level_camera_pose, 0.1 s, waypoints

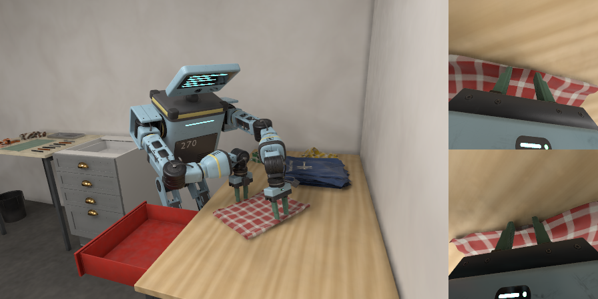R 54 610 1212, 2 100 -2, 80 0 61, 38. L 206 591 1017, 13 98 -16, -79 0 -61, 46. Base. Camera 1448, -1 29 96, 100 5 0
R514652553502600498580500561038 L551648504513598484421500439046 B500500500

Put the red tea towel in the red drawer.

R515652551502600498580500561038 L551649504513598484421500438046
